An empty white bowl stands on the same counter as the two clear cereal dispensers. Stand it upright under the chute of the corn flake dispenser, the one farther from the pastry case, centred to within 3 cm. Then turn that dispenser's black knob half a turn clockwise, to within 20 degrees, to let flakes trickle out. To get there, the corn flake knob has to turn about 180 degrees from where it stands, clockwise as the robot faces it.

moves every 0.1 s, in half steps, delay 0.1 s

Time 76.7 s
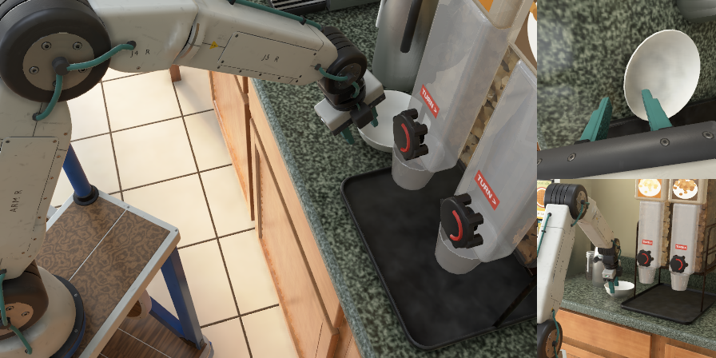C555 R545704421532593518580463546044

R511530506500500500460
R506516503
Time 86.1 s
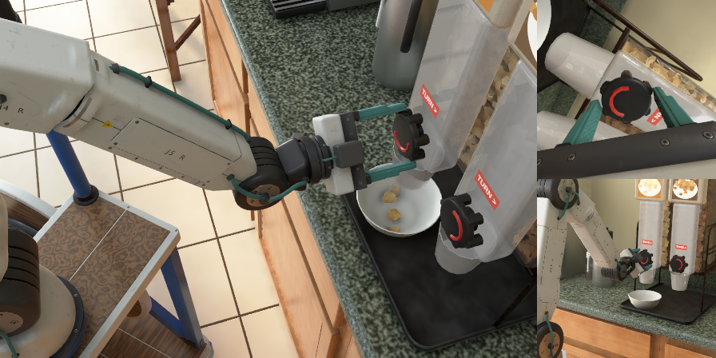C555 R551658381596500529479430569076

hold
R500502500
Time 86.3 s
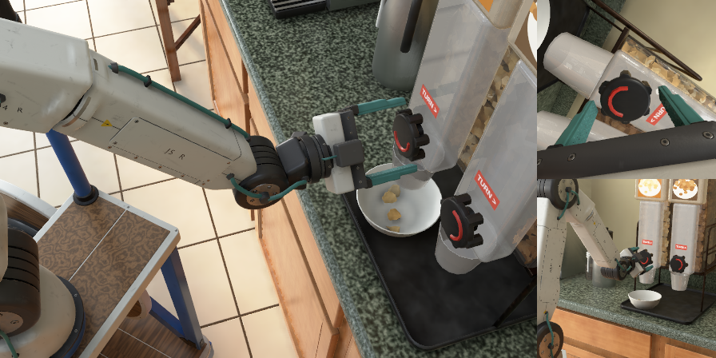C555 R551658381596500529479431569089

R500502498494500497500
R500500500464500488500
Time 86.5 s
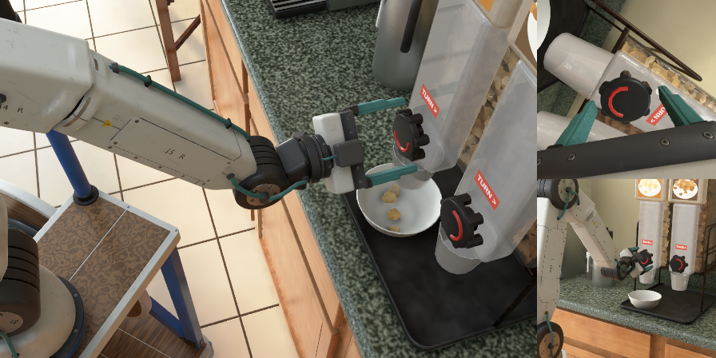C555 R551658381596500529478432570089

R500500500428500479500
R500500500407500474500
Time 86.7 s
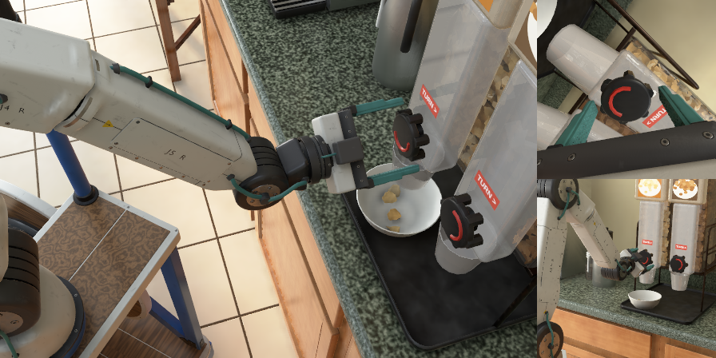C555 R551658381596500529474454585089

R500500500400500470500
R500500500396500468500
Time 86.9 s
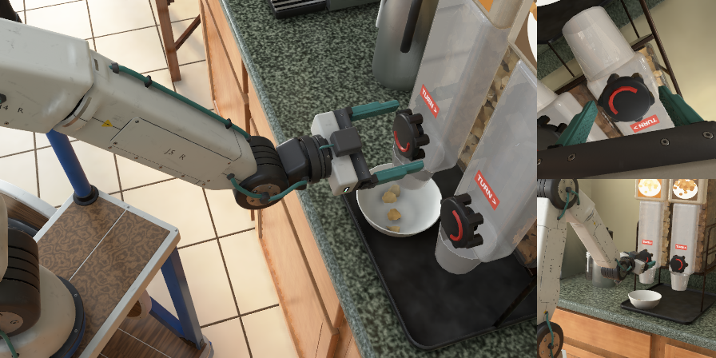C555 R551658381596500529471482594089

R500500500398500468500
R498500500407500472500
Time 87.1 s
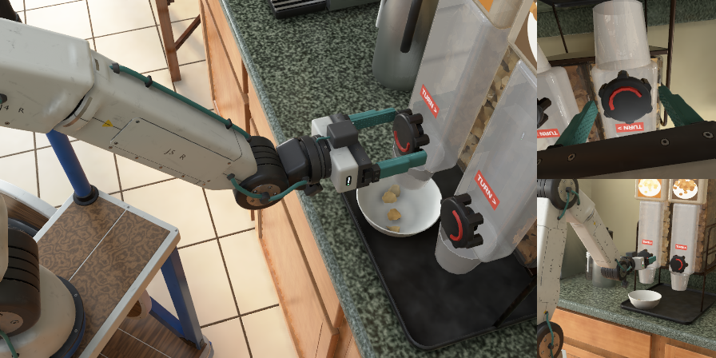C555 R551658381596500529472524593089

R498500500419500476466
R500500500448500485500
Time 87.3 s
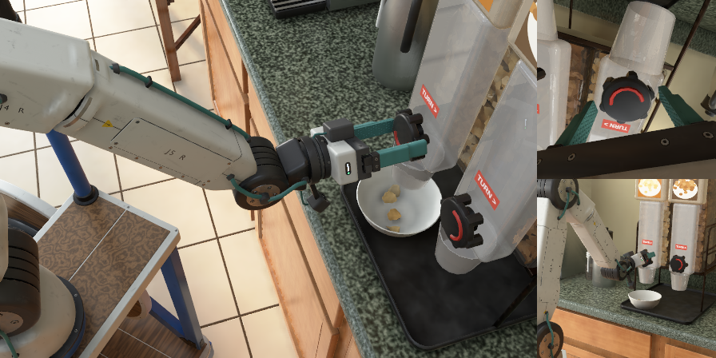C555 R551658381596500529476556579089

R500500500479500494500
hold
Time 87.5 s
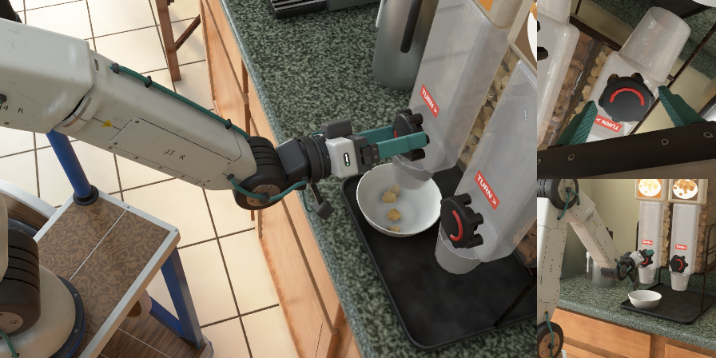C555 R551658381596500529479569569079

hold
hold
R500498500506500501500
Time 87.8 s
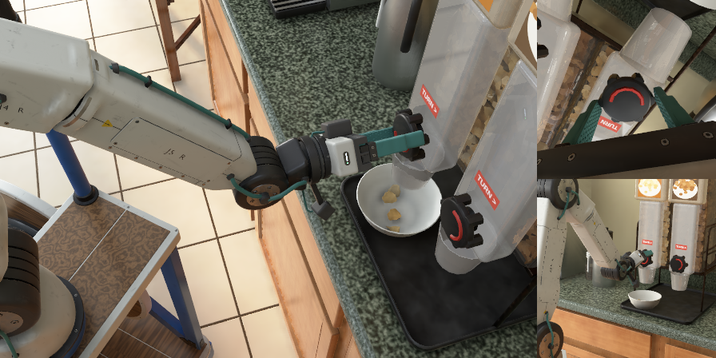C555 R551658381596500529479569569076

R500498500535500510500
R500498500570500520500
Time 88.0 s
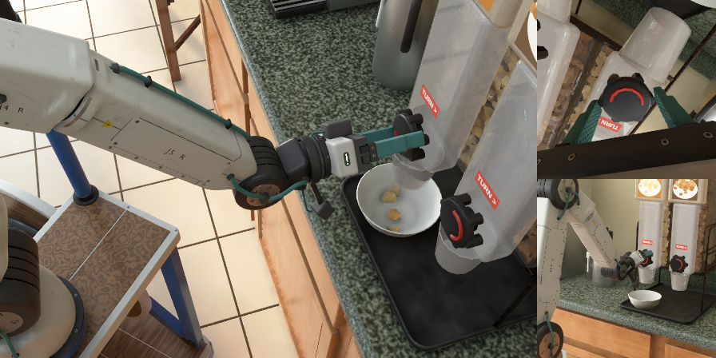C555 R551658381596500529477561576076

R500498500591500526500
R500498500600500530500
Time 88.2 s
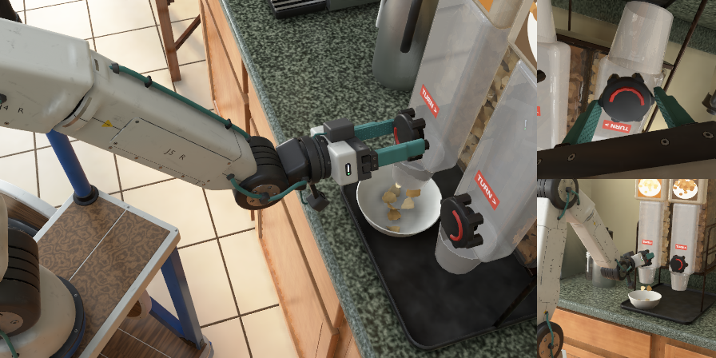C555 R551658381596500529473538588077

R500498500604500532500
R500498500602500530500
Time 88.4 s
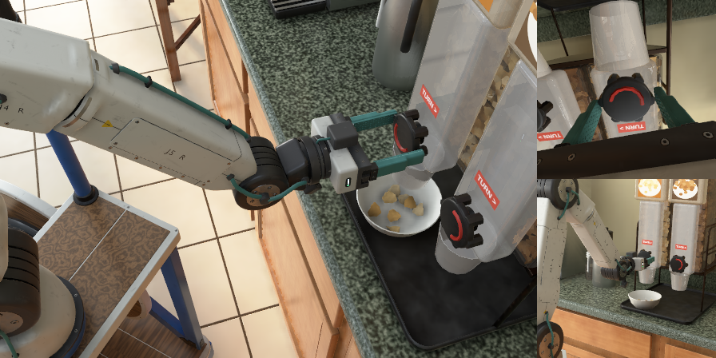C555 R551658381596500529471488595077

R500498500589500526500
R500498500574500521500
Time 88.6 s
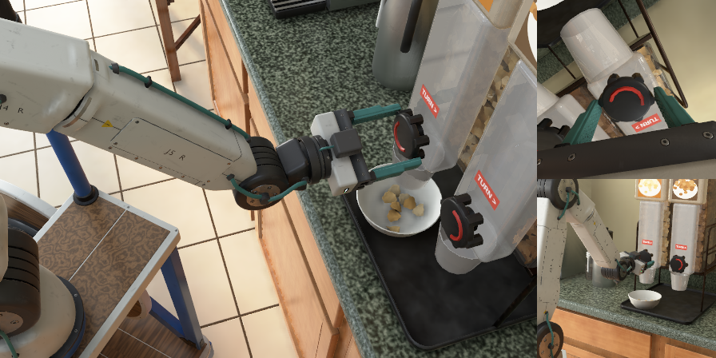C555 R551658381596500529473460588076

R500498500550500515500
R500498500531500509513
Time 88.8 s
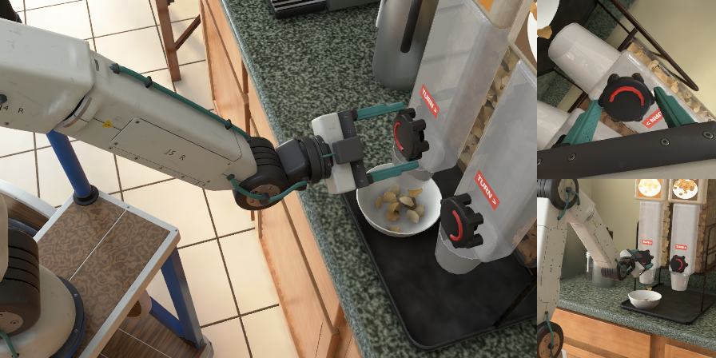C555 R551658381596500529478436573076

R500498500515500505500
hold
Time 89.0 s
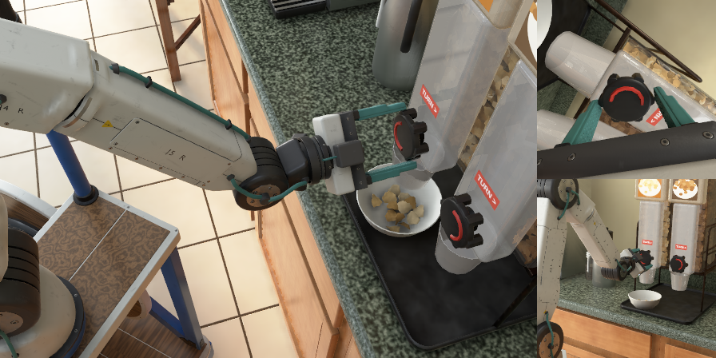C555 R551658381596500529479431569076

hold
hold
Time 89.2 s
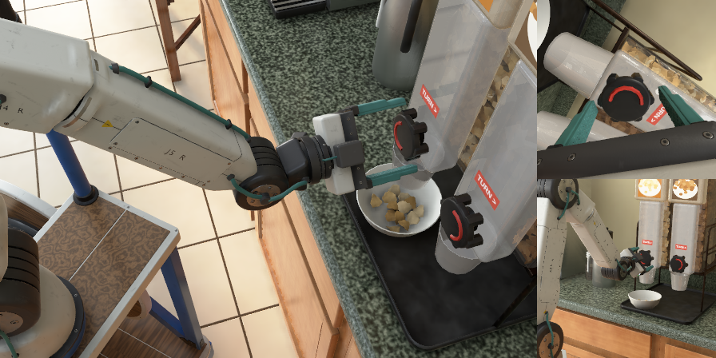C555 R551658381596500529479430569089

hold
hold
